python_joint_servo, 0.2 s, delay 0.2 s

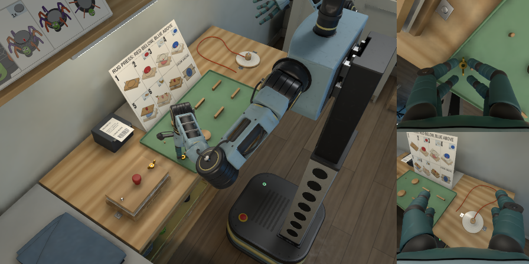R joints -17 31 45 131 81 -84 63, 417 -350 299, 69 46 -56, 52 -85 -5, 112, tips 19 -66 131, 19 66 131, -19 66 131, -19 -66 131. L joints 12 67 -39 116 -123 79 -7, 363 311 45, 1 0 -100, 69 -72 0, 15, tips 19 16 131, 19 -16 131, -19 -16 131, -19 16 131. Torso joints 769. Base. Camera -142 972 1141, 36 -54 -76, -83 -55 0
right.servo_j([-0.289, 0.546, 0.785, 2.293, 1.413, -1.468, 1.100])
right.gripper.move(0.112)
right.move_thumb(0.019, -0.066, 0.131)
right.move_index(0.019, 0.066, 0.131)
right.move_middle(-0.019, 0.066, 0.131)
right.move_ring(-0.019, -0.066, 0.131)
left.servo_j([0.209, 1.162, -0.679, 2.023, -2.140, 1.372, -0.118])
left.gripper.move(0.015)
left.move_thumb(0.019, 0.016, 0.131)
left.move_index(0.019, -0.016, 0.131)
left.move_middle(-0.019, -0.016, 0.131)
left.move_ring(-0.019, 0.016, 0.131)
torso.move(0.769)
base.move(0.000, 0.000, 0.000)

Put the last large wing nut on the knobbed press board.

left.servo_j([0.206, 1.129, -0.699, 1.974, -2.165, 1.349, -0.137])
